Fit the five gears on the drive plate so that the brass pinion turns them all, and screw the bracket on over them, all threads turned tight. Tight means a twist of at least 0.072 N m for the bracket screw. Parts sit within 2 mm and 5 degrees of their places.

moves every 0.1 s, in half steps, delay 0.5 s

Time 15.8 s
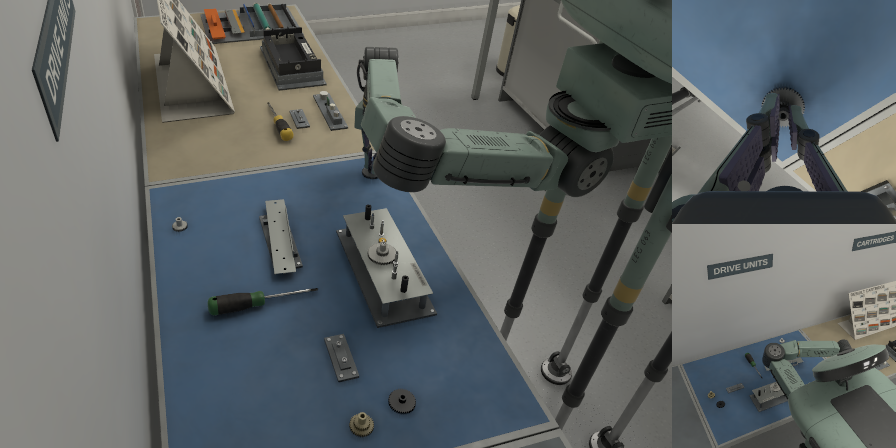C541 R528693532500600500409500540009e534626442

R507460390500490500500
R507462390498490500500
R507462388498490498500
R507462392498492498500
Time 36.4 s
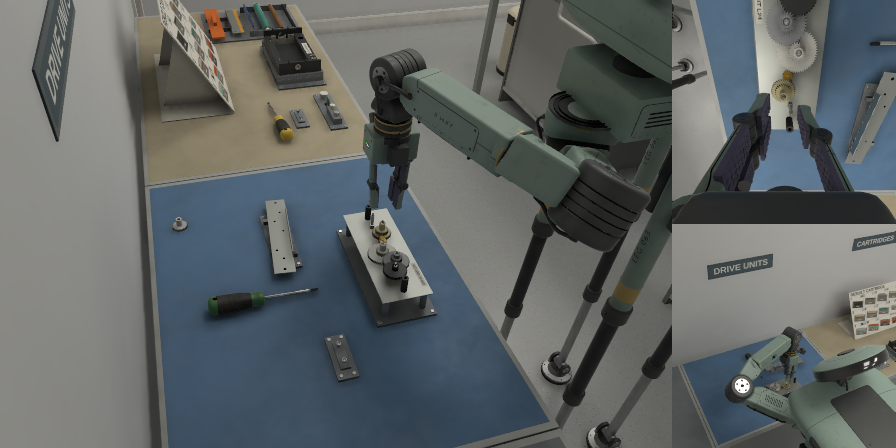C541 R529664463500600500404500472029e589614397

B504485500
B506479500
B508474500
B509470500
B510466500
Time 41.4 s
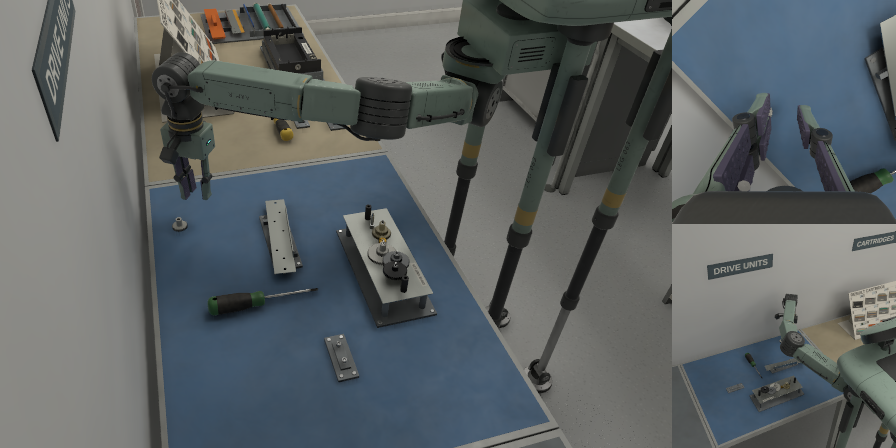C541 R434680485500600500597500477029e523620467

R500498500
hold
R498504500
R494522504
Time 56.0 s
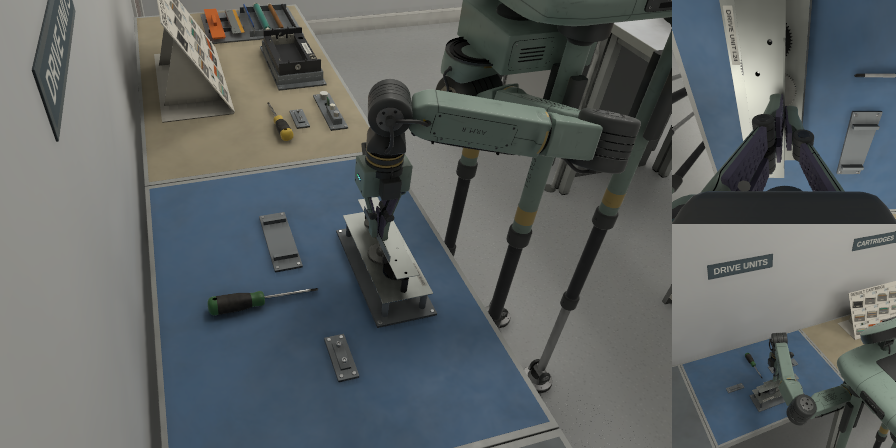C541 R525672450500600500404500472001e615626454

hold
R500500502500500500510
hold
hold
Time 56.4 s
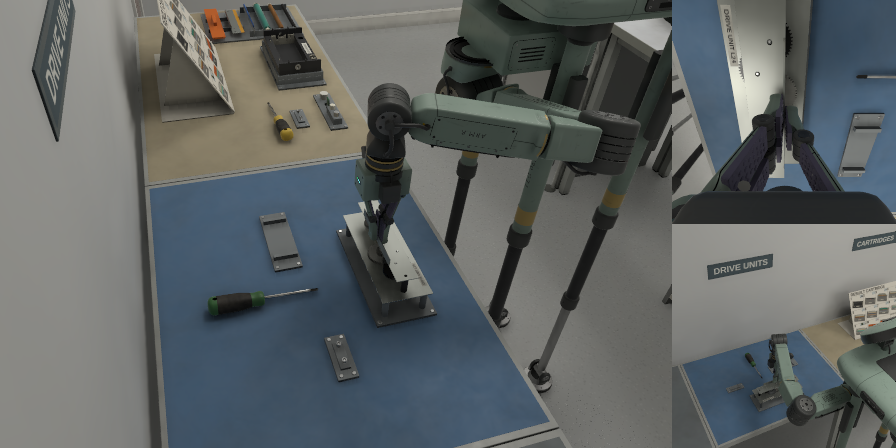C541 R525674450500600500404500472001e615626454

hold
hold
hold
R500492498
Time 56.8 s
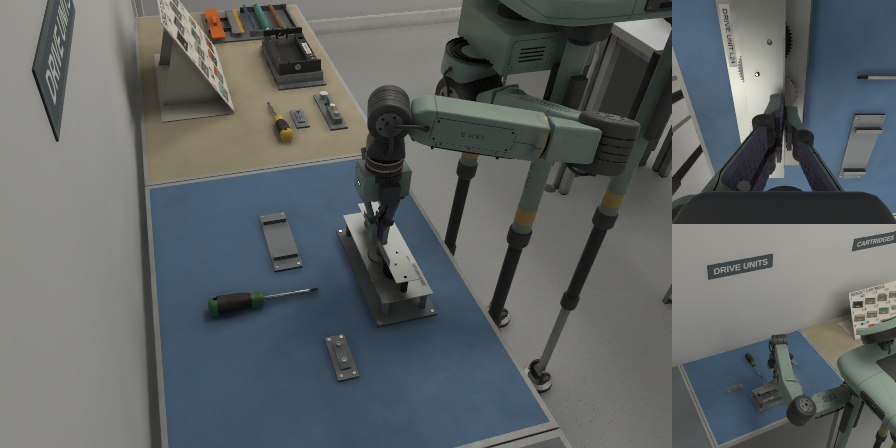C541 R525674450500600500404500472003e615627454

R500476498
R496466492
R491464478500498500500
R480480451500496500500
R470498422500496500500
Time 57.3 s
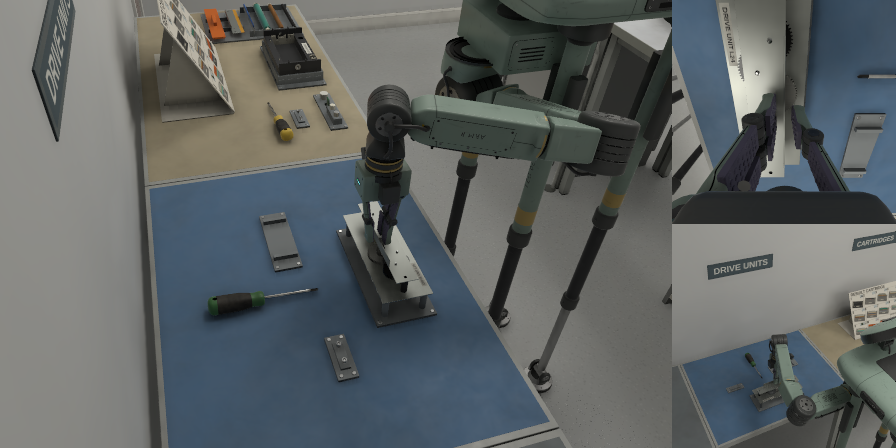C541 R525674450500600500404500472016e615627454

R464518408500496500500
R463532402500494500500
R463542406498494500500
R464546408498494500500
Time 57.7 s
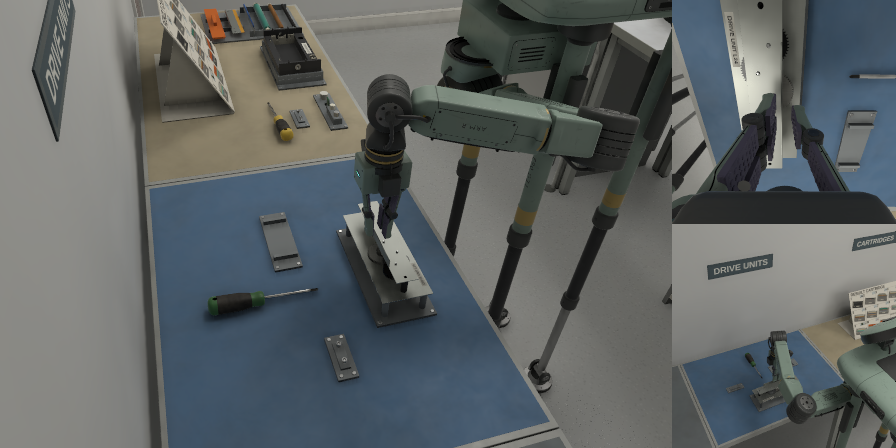C541 R525668448500600500404500472016e613624454

R466550410
R466552410498496500500
R471548429496496500500
R480544455
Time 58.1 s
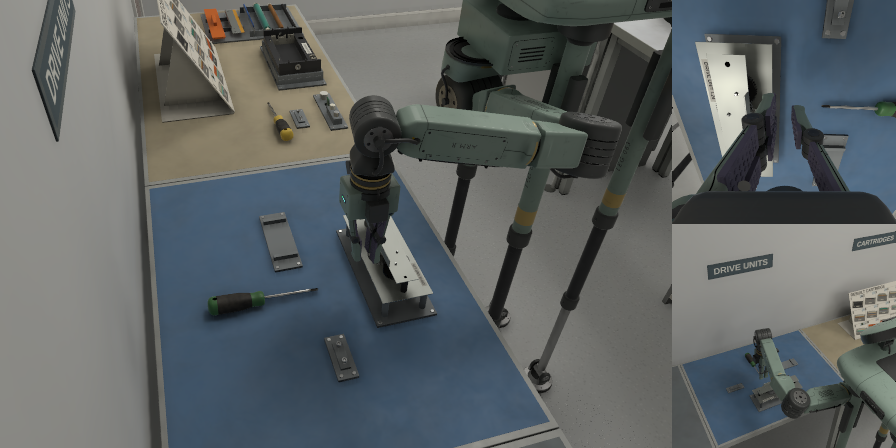C541 R518671430500600501405500468016e605626450

R491536480498498502500
R498526492
R500516498
hold
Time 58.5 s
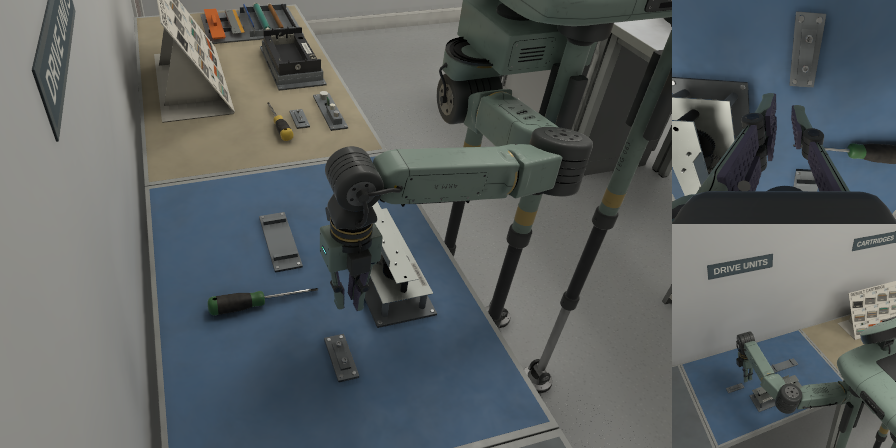C541 R511680412500600501406501465016e593631446

hold
hold
R498510498
R496520496
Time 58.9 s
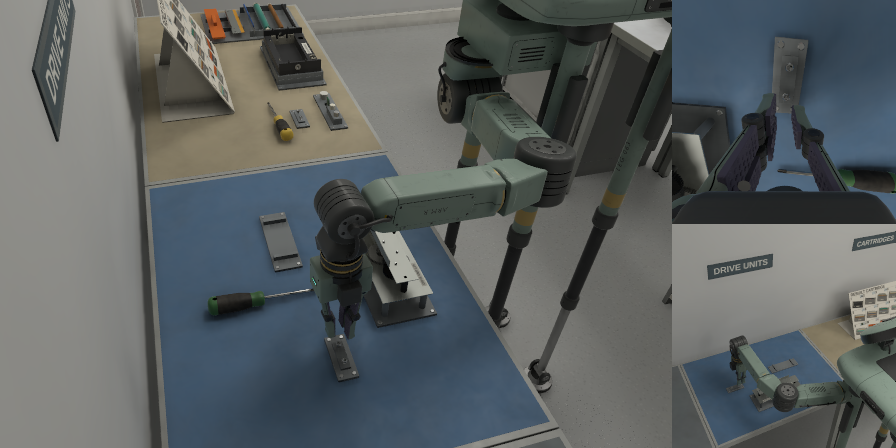C541 R508688405500600501407500464016e589635445

R496524496
R498520498
R500512500
hold
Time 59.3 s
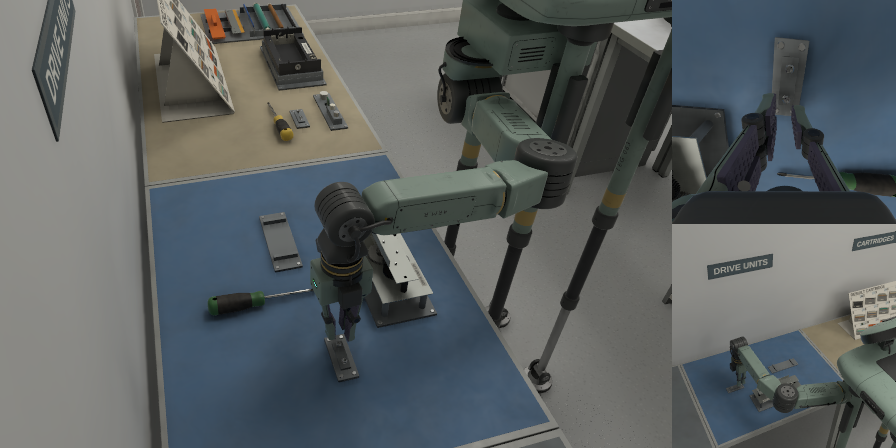C541 R508689406500600500407500464016e590636445

hold
hold
R500500500500500500484
hold
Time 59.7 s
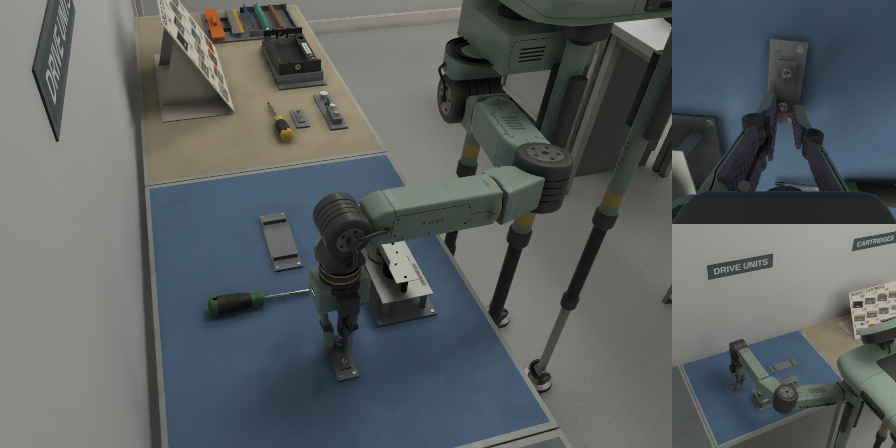C541 R508693405500600500407500464016e589638444

hold
hold
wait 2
R500494500
R500480500
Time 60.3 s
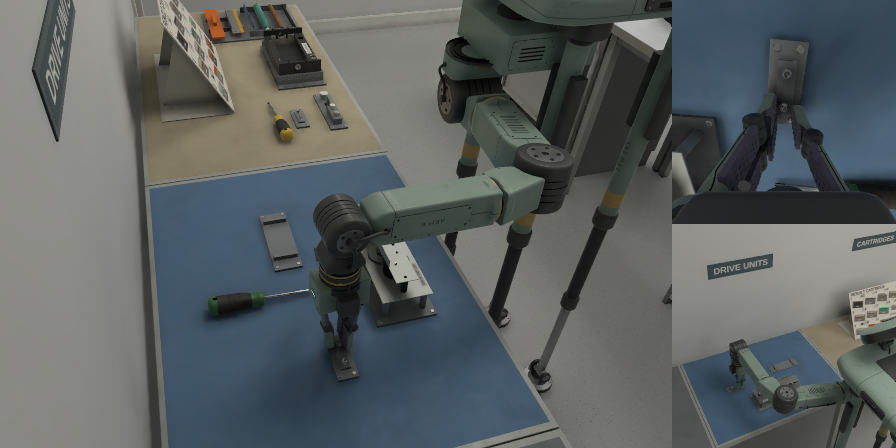C541 R508693405500600500407500464013e589638444

R502468506500490500500
R505460520500474500500
R510460541500450500500
R513462561500426500500
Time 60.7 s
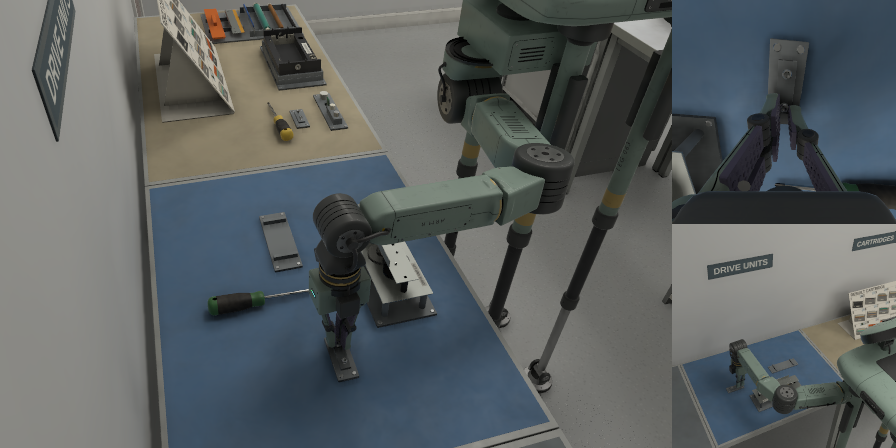C541 R508693405500600500407500464008e589638444

R517466571500408500500
R516468573502404500500
R516468575502402500500
R516468577502402500500
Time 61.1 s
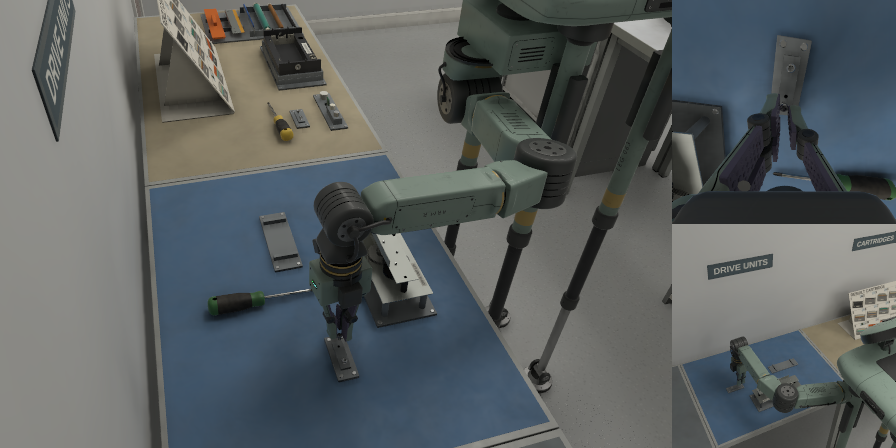C541 R508688407500600500410500456008e590635445

R518468575502404500500
R518468575502404500500
R516468575502404500500e525472519
R516470577502402500500e523478517
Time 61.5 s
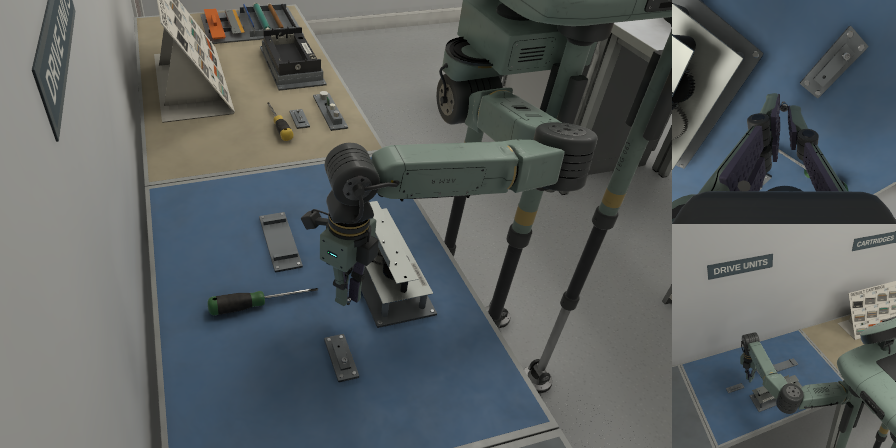C541 R511680420500600499450499413008e597628448

R516474575502402500500e522496509
R516478577502402500500e518498507
R516488575502404500500e516498507
R516494573502404500500e516494509
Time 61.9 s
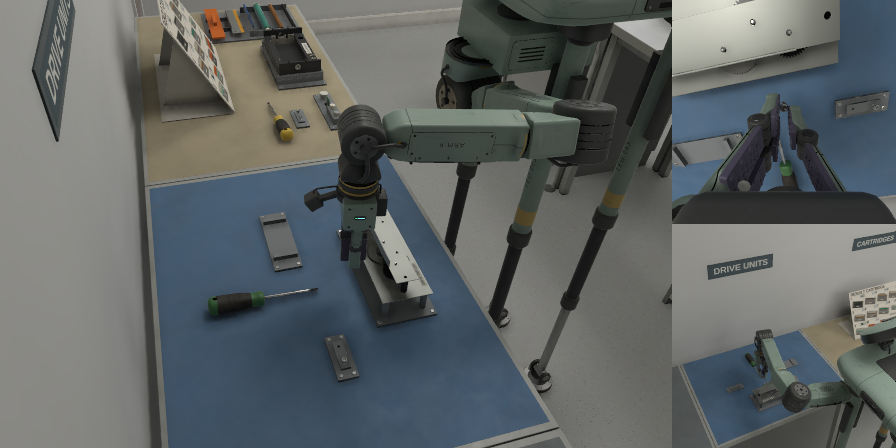C541 R515674436500600499517499401008e604618452

R516498575502402500500e514492509
R516500577502402500500e510500504
R515506563502416500500e508500504
R510516545502440500500e504502502
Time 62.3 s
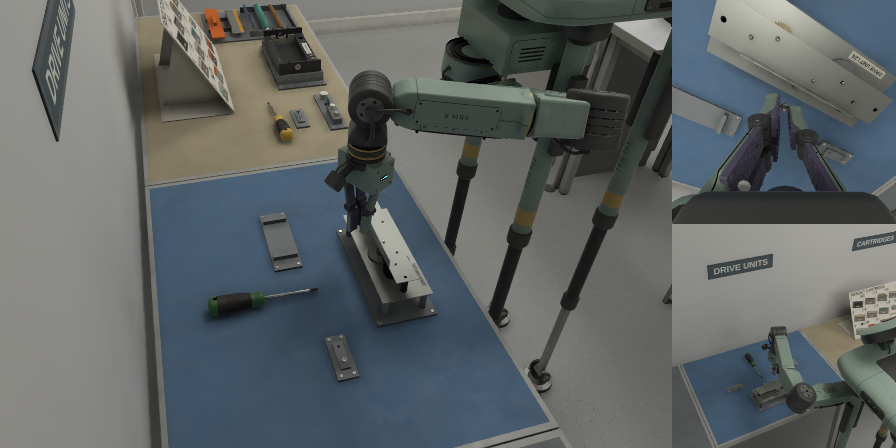C541 R518668452500600499577500436008e608616455

R505522526502464500500e500514494
R501520512e497528486
R500516502502496500500e497526488
Re496514494
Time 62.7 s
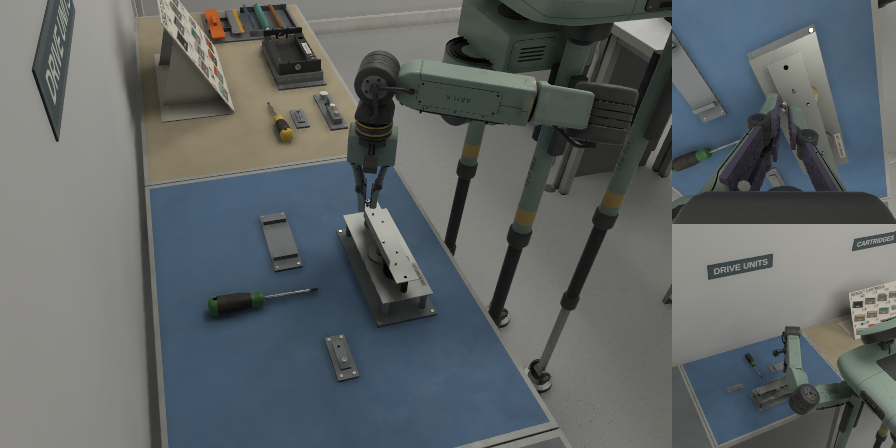C541 R522667467500600499600500499008e611615457

hold
R500498500498500500500
hold
hold
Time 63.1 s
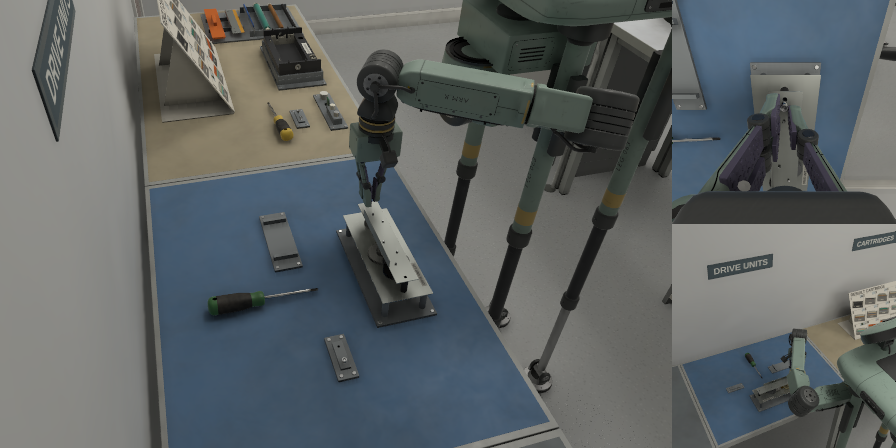C541 R523671474500600500596500528008e612617456

R500504500
R502506498
R502508500
R500506500
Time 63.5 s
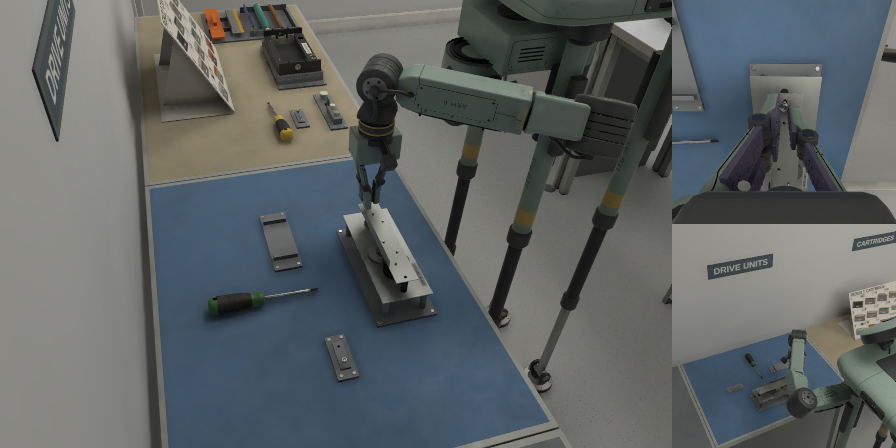C541 R523672474500600500596500528008e611619455

R500506500
R500506500
R500506500
hold
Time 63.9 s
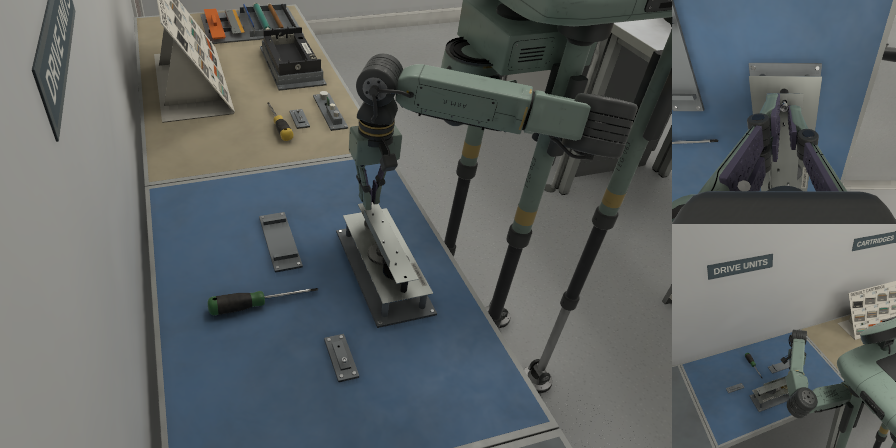C541 R523672474500600500596500528008e612619455

R500500500
hold
hold
R500502500
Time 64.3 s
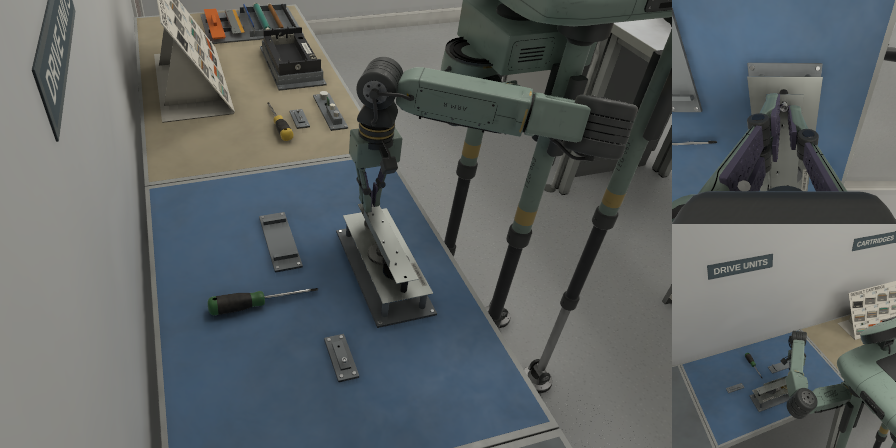C541 R523674474500600500596500528008e612620455

R500506500
R500508500
R500506500
hold
R500502500500508500500
R496502500500546500500
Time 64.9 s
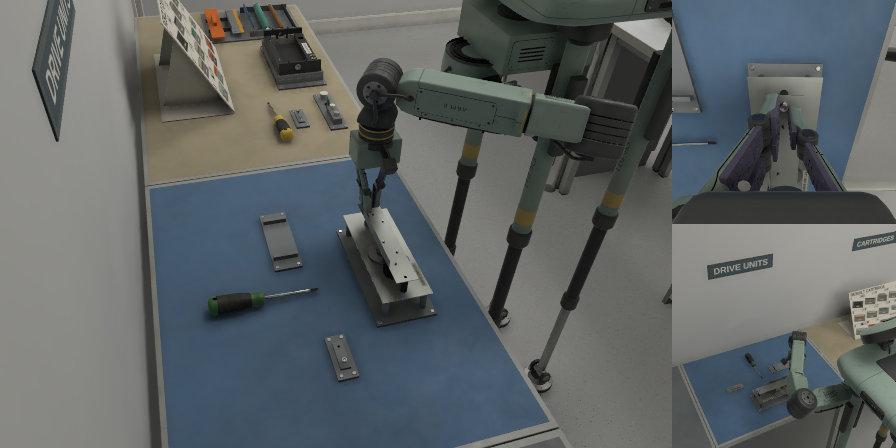C541 R523674474500600500596500528008e612620455

R494502500500588500500
R492502502500612500500
R492502504500618500500e483536483
R494502506500618500500e487522489
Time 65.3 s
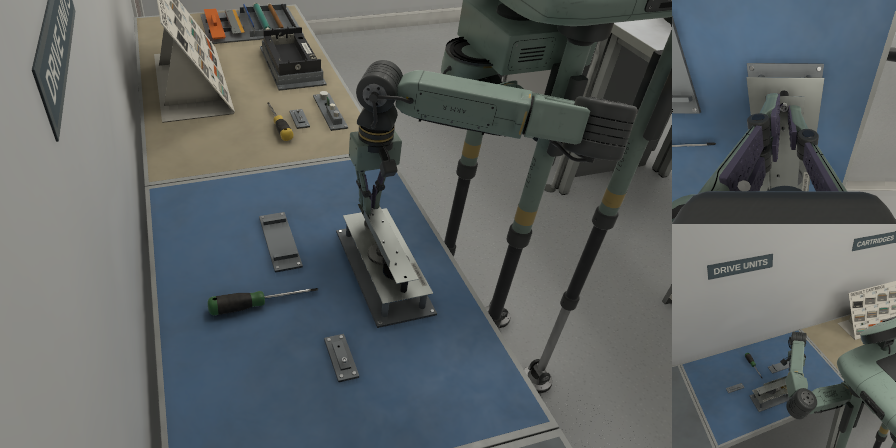C541 R523675473500600500596500528008e612620455

R494502506500618500500e490506496
R496502508502616500500e492502498
R496502508502616500500e494502498
R498502508500618500500e496508496
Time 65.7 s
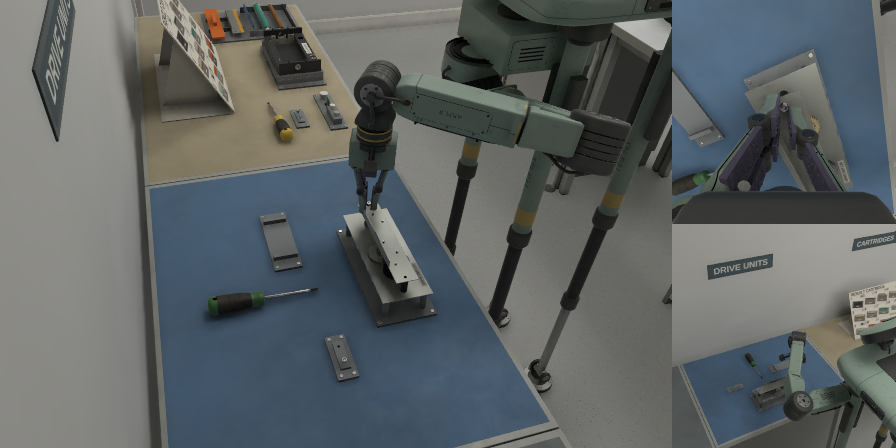C541 R522675473500600500597500478008e609627452

R500502510500616500500e496504498
R502502510500618500500e498506498
R502502508502618500500e500502500
R504502508502618500500e502504500
